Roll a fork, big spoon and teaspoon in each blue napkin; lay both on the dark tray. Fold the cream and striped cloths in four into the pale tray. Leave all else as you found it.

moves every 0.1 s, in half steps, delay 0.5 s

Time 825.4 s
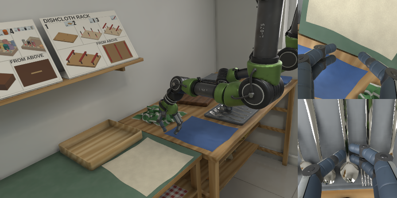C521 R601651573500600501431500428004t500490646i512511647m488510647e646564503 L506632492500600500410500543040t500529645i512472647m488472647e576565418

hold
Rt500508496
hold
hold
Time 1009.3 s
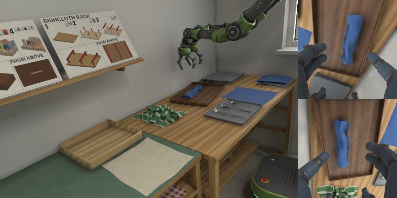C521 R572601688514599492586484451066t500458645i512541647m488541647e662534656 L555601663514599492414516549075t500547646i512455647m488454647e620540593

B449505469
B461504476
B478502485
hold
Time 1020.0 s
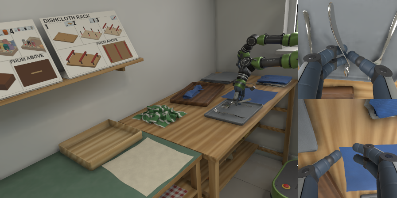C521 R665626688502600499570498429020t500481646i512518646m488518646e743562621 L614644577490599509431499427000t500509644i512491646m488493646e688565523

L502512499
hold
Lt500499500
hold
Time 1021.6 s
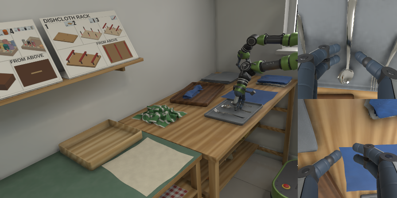C521 R665626688502600499570498429020t500481646i512518646m488518646e743562621 L614651577492599511431503427027t500523646i512478647m488479647e687565524

L497500499504498495500t500494500i500505500m500505500
L496502500506496494500i500505500m500505500
L495502498506496494500t500498499i500501499m500502499
L495502498506496494500t500495498i500504499m500504499
L496502497506496494500t500499500i500502500m500501500
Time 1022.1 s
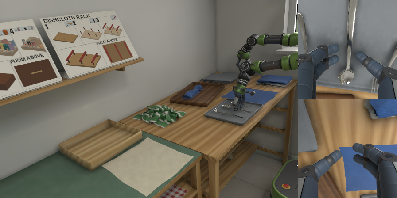C521 R665626688502600499570498429020t500481646i512518646m488518646e743562621 L615651577494599515431507428029t500524646i512477647m488478647e688565524

hold
Lt500502501
hold
hold
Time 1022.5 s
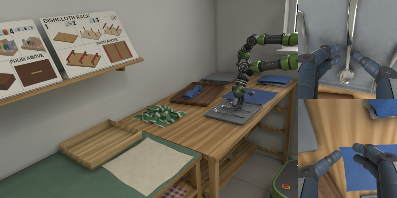C521 R665626688502600499570498429020t500481646i512518646m488518646e743562621 L614651577497598517433511427019t500518645i512482646m488483646e687565524

Lt500496500i500504500m500505500
hold
Lt500496500i500504500m500505500
Lt500496500i500505500m500505500
Lt500496500m500505500
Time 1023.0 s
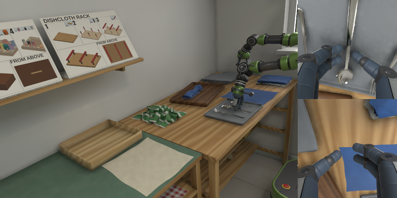C521 R665626688502600499570498429020t500481646i512518646m488518646e743562621 L613652577499598520434514426016t500517645i512484646m488483646e687565525

Lt500496500i500505500m500505500
Lt500499499i500501499m500501499
Lt500496498i500503498m500503498
Lt500495497i500504498m500504498
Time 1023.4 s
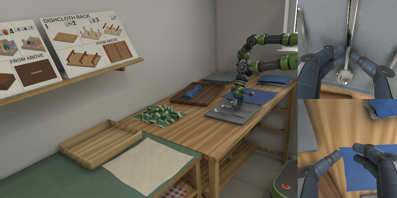C521 R665626688502600499570498429020t500481646i512518646m488518646e743562621 L613652577499598520434514426008t500513645i512487646m488488647e687565525

hold
hold
L502496499
L502494499t500496499
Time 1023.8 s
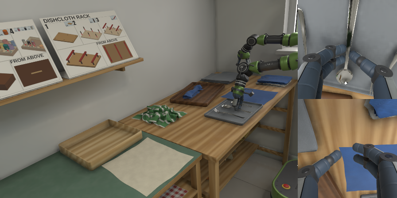C521 R665626688502600499570498429020t500481646i512518646m488518646e743562621 L613652577499598520434514426005t500511646i512489647m488490647e687565525

L502494499
L502492499
L500490500
L500486500
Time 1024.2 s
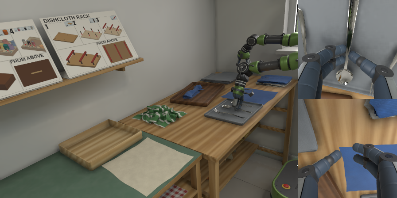C521 R665626688502600499570498429020t500481646i512518646m488518646e743562621 L613652577499598520434514426004t500510645i512489646m488490647e687565525

L502482499
L502478499
L502476499
L502472499
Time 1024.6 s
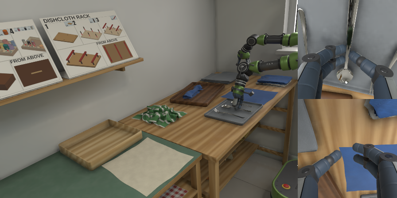C521 R665626688502600499570498429020t500481646i512518646m488518646e743562621 L613651577499598520434514426004t500511645i512490646m488490647e687565525

L501472497
L501472497
L501480497
L502488499
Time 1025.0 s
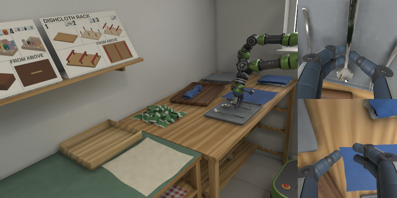C521 R665626688502600499570498429020t500481646i512518646m488518646e743562621 L613648577499598520434514426004t500511645i512490646m488490647e688565524

hold
hold
hold
hold
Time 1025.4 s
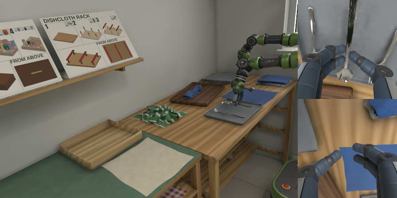C521 R665626688502600499570498429020t500481646i512518646m488518646e743562621 L613644577499598520434514426004t500511645i512490646m488490647e688565524

L507496508500506500500
L510492517499514503500
L519486533499524503500
L523484542500530504500
L529482552500538504500
L529484557500542504500
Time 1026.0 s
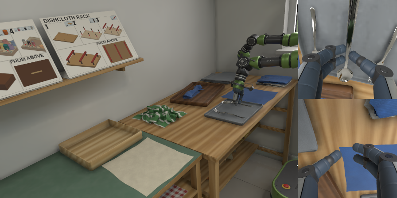C521 R665626688502600499570498429020t500481646i512518646m488518646e743562621 L613643577499598520434514426004t500511645i512490646m488490647e689565523

L531488560500544504500
L530492561500544504500
L530496561500544504500
L530498559501546502500
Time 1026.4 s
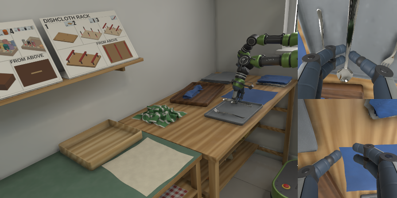C521 R665626688502600499570498429020t500481646i512518646m488518646e743562621 L616641582500598519425512435004t500511645i512490646m488490647e689565523

L529498557501546502500
L528498555501546502500
L526498554502544503500
L527500556502544503500
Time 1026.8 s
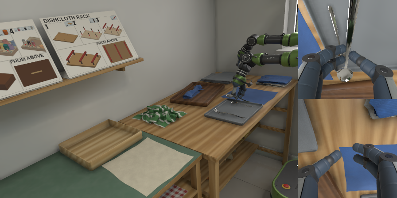C521 R665626688502600499570498429020t500481646i512518646m488518646e743562621 L620640592502598518411510455004t500511645i512490646m488490647e688565523

L527500556504544503500
L527500556502546503500
L527500556502546503500
L529500557501546502500
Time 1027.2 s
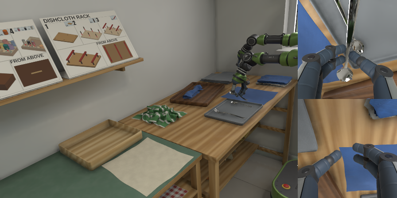C521 R665626688502600499570498429020t500481646i512518646m488518646e743562621 L625640601505598517403509479004t500511645i512490646m488490647e686565524

L529502557501544502500
L531500560503544501500
L533502564504544503500
L537504566503546501500
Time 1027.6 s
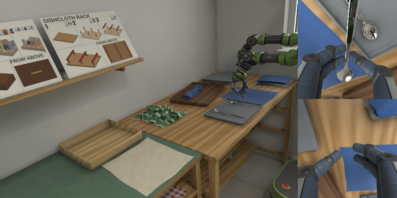C521 R665626688502600499570498429020t500481646i512518646m488518646e743562621 L629640611507598517400507504004t500511645i512490646m488490647e685565527

L541508573503546501500
L545512580503546501500m500505498
L546516582504544500500
L546522578504544500500
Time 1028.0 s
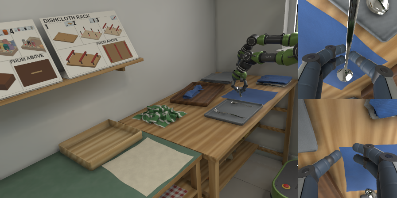C521 R665626688502600499570498429020t500481646i512518646m488518646e743562621 L633641620510598515404506528004t500511645i512490646m488490647e683565531

L539528561504540500500
L529534543503534501500
L519538526503524501500
L512540514
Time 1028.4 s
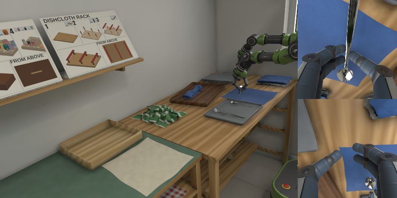C521 R665626688502600499570498429020t500481646i512518646m488518646e743562621 L640642632513598513414505552004t500511645i512490646m488490647e680565537

L506530503
hold
hold
hold
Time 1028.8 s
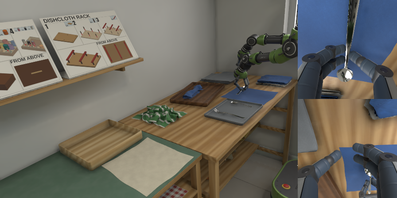C521 R665626689502600499570498429020t500481646i512518646m488518646e743562621 L646647642516598511428504569004t500511645i512490646m488490647e678563546

hold
L501500497t500498499i500502499m500502499
L502502499t500501500i500501500m500501500
Lt500502500i500498500m500498500
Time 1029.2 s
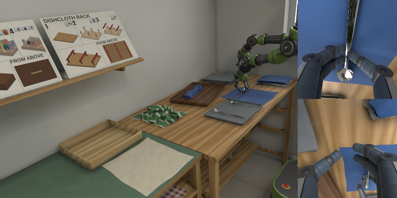C521 R665626688502600499570498429020t500481646i512518646m488518646e743562621 L647652644516598511430503572004t500511645i512490646m488490647e677562550

Lt500503500i500497500m500497500
Lt500503500i500495500m500496500
Lt500504500m500494500
Li500497500m500496500
Lt500502500i500498500
Lm500499500
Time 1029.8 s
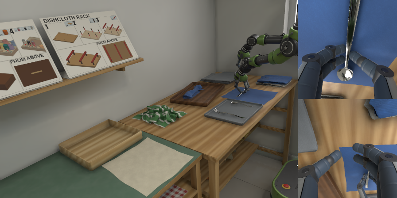C521 R665626688502600499570498429020t500481646i512518646m488518646e743562621 L647652643516598511430503572006t500512645i512489646m488490647e677562550

Lt500501500
L500490496
L497470495498498501500
L493456488497492502500
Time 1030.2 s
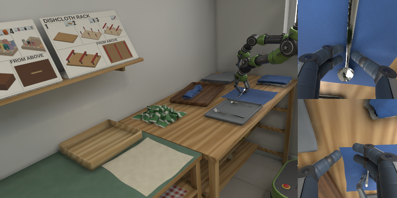C521 R665626688502600499570498429020t500481646i512518646m488518646e743562621 L647652644516598511430503572015t500516645i512485646m488485647e677562550

L487448480497484504500
L478450464497474504500
L468456447496466505500
L458462432496460505500
L451470420496456505500
